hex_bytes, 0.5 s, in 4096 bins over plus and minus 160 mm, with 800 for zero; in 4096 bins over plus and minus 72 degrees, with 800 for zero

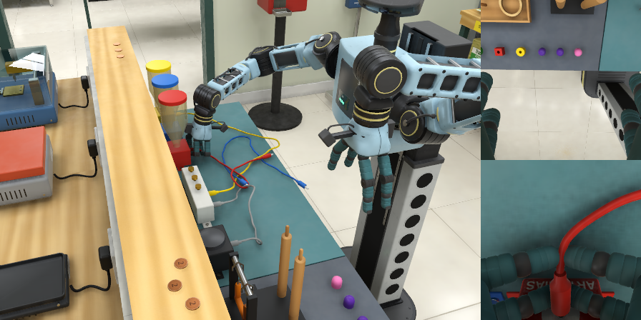R -144 884 1288, -20 98 -7, 32 0 -95, 0, tips 19 -8 107, 19 9 107, -19 10 108, -19 -10 107. L 221 522 678, 0 100 0, -32 0 95, 112, tips 19 66 131, 19 -66 131, -19 -66 131, -19 66 131. Base. Camera 1690, 0 57 82, 100 -1 0

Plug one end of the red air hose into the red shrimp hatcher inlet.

7F47FB80E800800800FFF8008008008007ED7FE8007EA81E800804820812805804800800800000800800800800800800800800800800800800800800800
